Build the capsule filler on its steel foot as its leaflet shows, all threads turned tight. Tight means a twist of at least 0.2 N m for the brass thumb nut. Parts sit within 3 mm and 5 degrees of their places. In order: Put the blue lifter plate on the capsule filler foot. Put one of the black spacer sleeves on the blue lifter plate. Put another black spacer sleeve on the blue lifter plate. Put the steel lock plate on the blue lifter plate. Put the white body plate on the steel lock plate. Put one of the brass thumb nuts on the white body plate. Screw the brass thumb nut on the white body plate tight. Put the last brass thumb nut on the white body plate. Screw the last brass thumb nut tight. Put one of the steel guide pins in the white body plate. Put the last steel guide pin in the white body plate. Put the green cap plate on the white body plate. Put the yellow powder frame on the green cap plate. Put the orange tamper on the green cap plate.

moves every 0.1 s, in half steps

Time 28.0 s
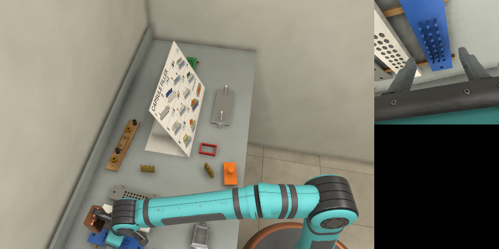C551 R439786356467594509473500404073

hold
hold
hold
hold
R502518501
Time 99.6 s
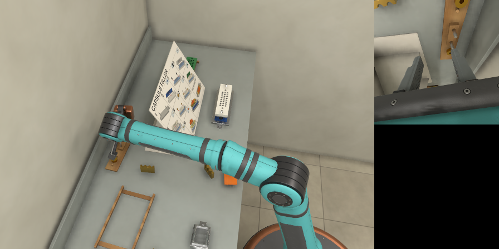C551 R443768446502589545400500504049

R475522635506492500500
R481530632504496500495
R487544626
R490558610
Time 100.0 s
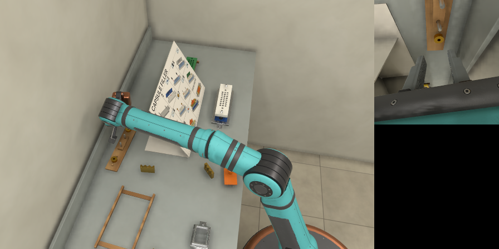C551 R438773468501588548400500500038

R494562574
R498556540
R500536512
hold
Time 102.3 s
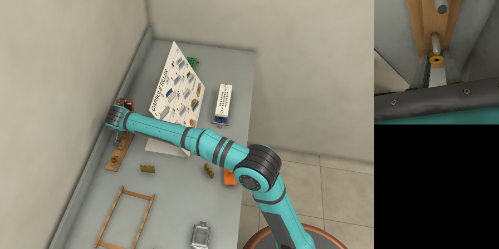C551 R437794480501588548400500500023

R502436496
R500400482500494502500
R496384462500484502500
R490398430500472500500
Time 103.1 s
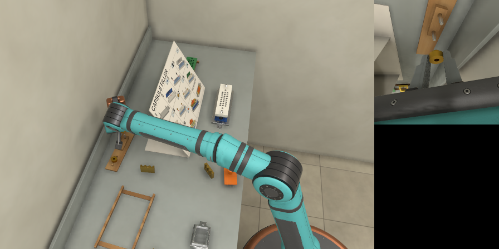C551 R436771458487587547404501471023

R568472377499464502500
R587476386497470501500
R599478395498476499500
R608480403498480499500
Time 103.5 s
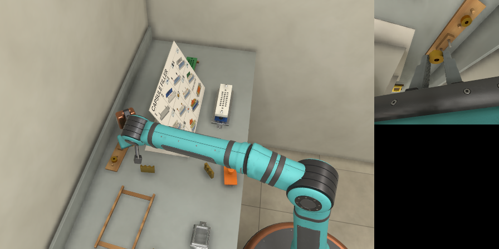C551 R450767440478587543411500455023

R615480414498482499500
R625482432498484499500
R634484453498486499500
R637490483500488500500
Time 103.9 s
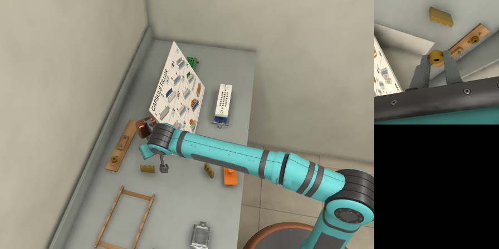C551 R471765429474588541415500447023

R638492512500488500500
R632496542501486498500
R624498566501486498500
R613502583501490498500
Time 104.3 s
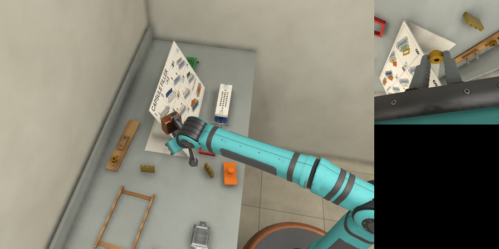C551 R492765436471588538420500440023

R605504597
R598504606
R593504612
R588506615
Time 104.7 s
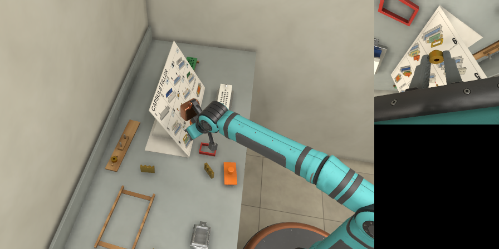C551 R506766451471588538421500439023

R587506617
R586506619
R587506617
R587510617
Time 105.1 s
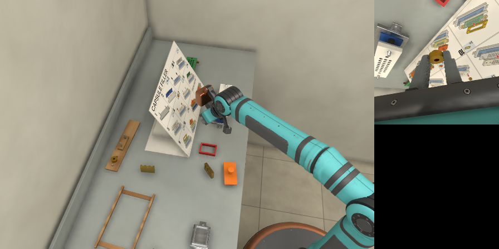C551 R522767473471588538421500439023

R585516616
R582522613
R577530607
R561538582
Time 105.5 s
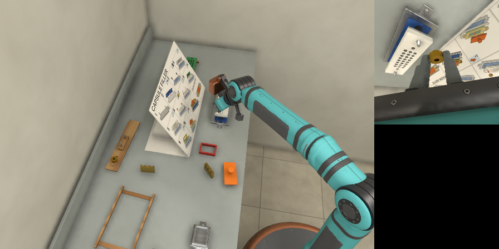C551 R535772492471588538421500439023

R541540554
R522528527
hold
hold
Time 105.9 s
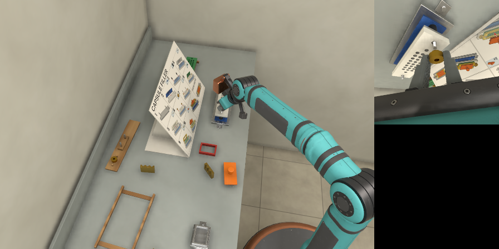C551 R539777497471588538420500439023

R503498500
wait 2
R501500498
R501504498502500501500
R501508498
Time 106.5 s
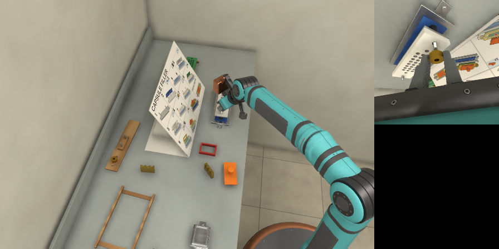C551 R539777497471588539420501439023

R503510500
R504510498500500503500
R504512498
R502512497
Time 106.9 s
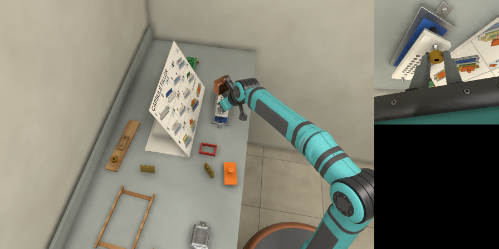C551 R539779497470587539420500439023

R501496498
hold
hold
hold
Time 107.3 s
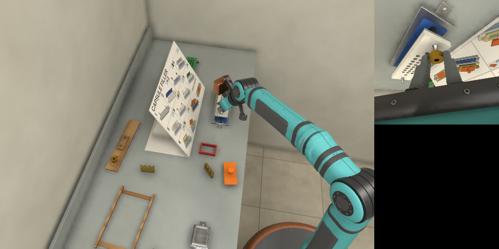C551 R539779497470587539420500439023

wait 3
R502494497
R502492497
R501494498
R500500500
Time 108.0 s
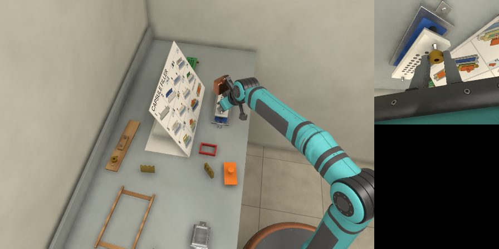C551 R539778497470587539420500439023

R500504500
R501502496
R502500494
R505500494
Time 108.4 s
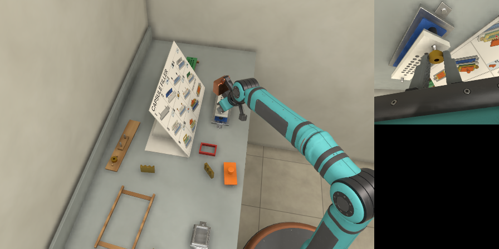C551 R539779497470587539420500439023

R507500498
R506498502
R502496504
R499496502
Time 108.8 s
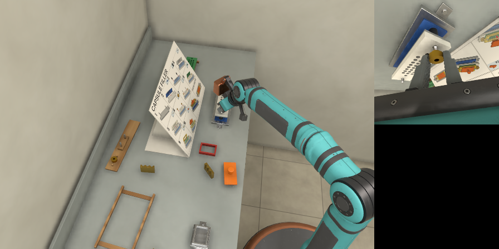C551 R539779497470587538421499439023

hold
R498498496
R500502497
R501506498
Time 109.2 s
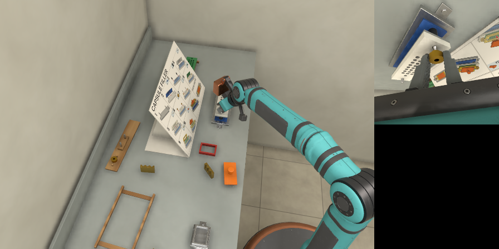C551 R539779497470587539420500440023

R503508500
R503508500
hold
hold
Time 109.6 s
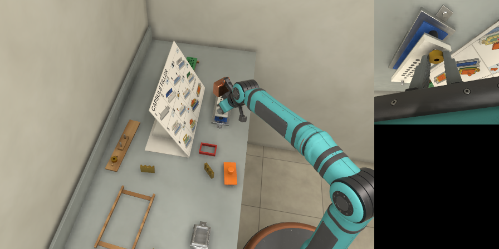C551 R539781497470587539420500439023

R501496498
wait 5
R503496500500500500515
hold
R503498500
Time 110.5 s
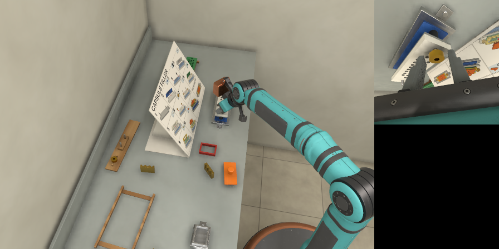C551 R539781497470587539420500439038

hold
R501498498498500499500
R502500497489500492500
R502500497478500483500
R502502497468500476500
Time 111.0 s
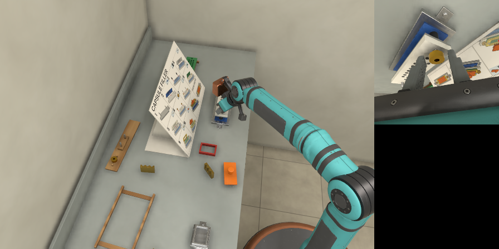C551 R539781497474590534421500439038

R504500498465500473500
R504502498465500473500
R505500496465500473500
R504502495465500473500
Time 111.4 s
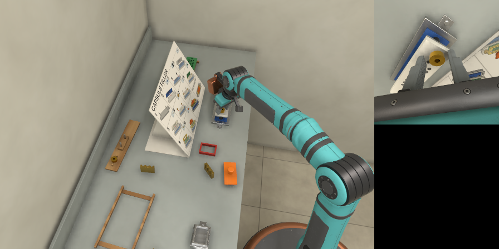C551 R539782497488598515420500439038

R502502497468490473496
R502500497479452479500
R501498498490410487500
R503496497496380496500
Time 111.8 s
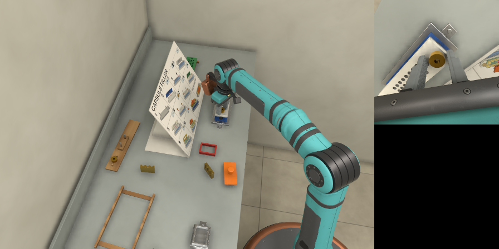C551 R539783497500600501435500424034

R503496497500368500500
R502498499500366500500
R502498499500364500500
R502498498500364500500
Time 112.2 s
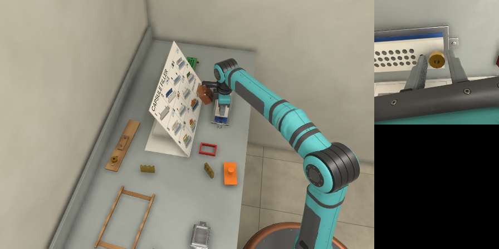C551 R539783497500600500506500400034

R502496498500364500500
R502496499500364500500
R501496498500364500500
R501498498500364500500
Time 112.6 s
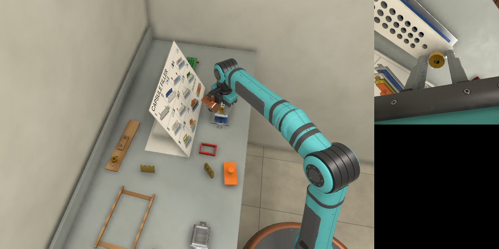C551 R539782497500600501575500434034

R501498499500364500500
R503498498500364500500
R502496499500376500479
R502496498500416500500
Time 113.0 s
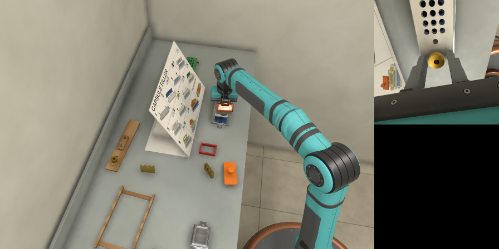C551 R539783497500600500600500505026

R502496498500470500500
R502496498500540500500
R502498498500594500500
R502498498500626500500
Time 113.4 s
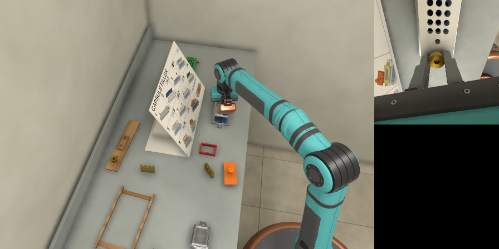C551 R539783497500600500600500499025

R502498498500638500500
R502498498500642500500
R501498497500644500500
R502498499500644500500
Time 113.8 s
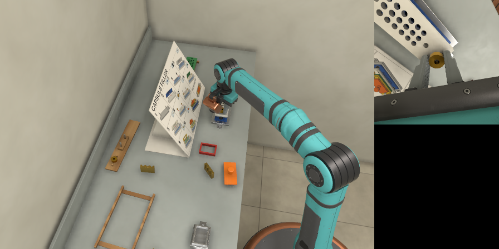C551 R539783497500600500569500427025

R501498499500644500500
R501498498499644502500
R501498498501644503500
R502498500502644502500
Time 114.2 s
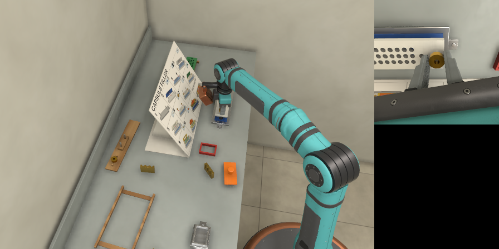C551 R540783496500600500503500400025

R502498500502644500500
R502498499500644500500
R502498499500642500500
R500498500500642500500
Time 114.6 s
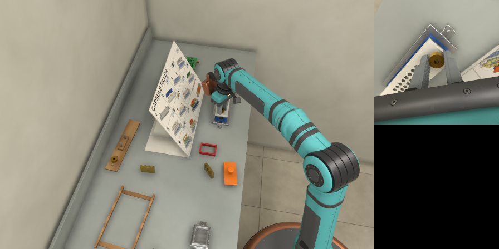C551 R539783496500600500422500438025

R502498501500642500500
R502498501503644499500
R502498499502644499500
R502498498502644500500
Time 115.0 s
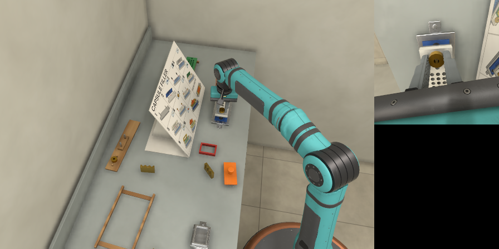C551 R539783497500600500401500515023

R502498498500644500500
R501498497500644500500
R502498499500644500500
R501498499500644500500
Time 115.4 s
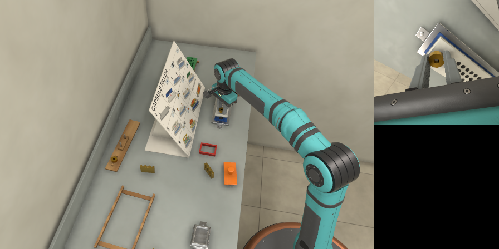C551 R540783497500600500444500583023

R501498498500644500500
R501498498500644500500
R500498498500642500500
R500498500500642500500
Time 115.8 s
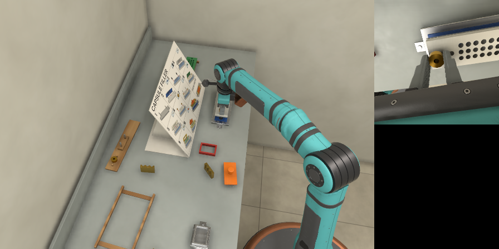C551 R540783496500600500523500597023

R500498500500632500500
R500498500500594500500
hold
hold
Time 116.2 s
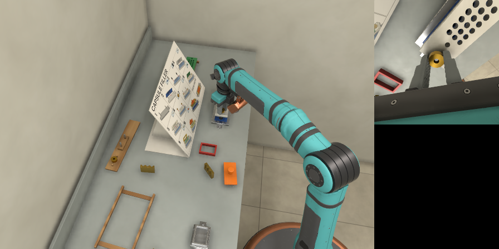C551 R540783496500600500574500568023

hold
hold
R501498499500500500500
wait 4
R501496498500500500500
hold
hold
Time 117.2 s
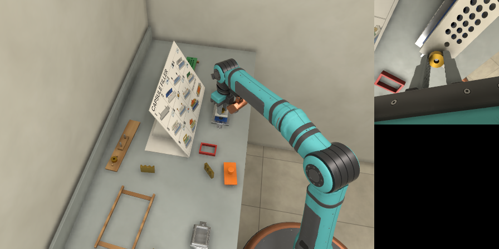C551 R540783496500600500575500566023

hold
R501498498502456501511
R502498501502414501500
R501498501500378500500
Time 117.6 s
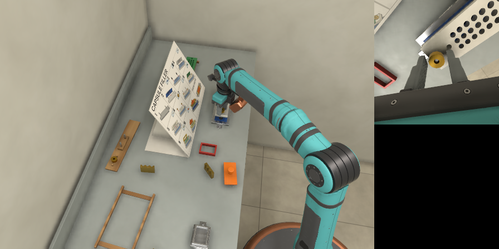C551 R539783496500600500554500584034

R503496500500364500500
R502496499500358500500
R501496498500356500500
R502498498500356500500
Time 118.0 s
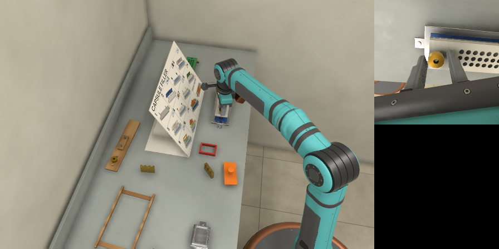C551 R539783497500600500477500597034

R502498498500356500500
R503498499500356500500
R501496498502356501500
R501496499501356501500
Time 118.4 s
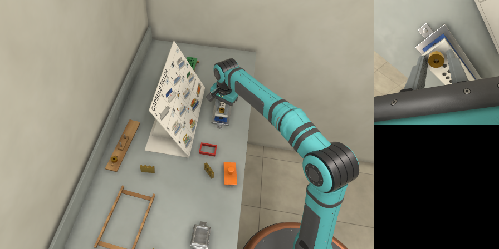C551 R539783497500600500413500549034

R503496498501356502500
R503498497500356500500
R502498498500356500500
R502498498500356500500
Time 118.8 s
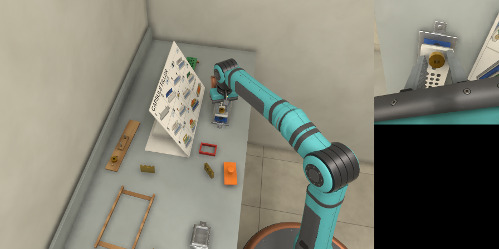C551 R539783496500600500405500468034

R502496498500356500500
R503496499500356500500
R501496498500356500500
R501498499500356500500
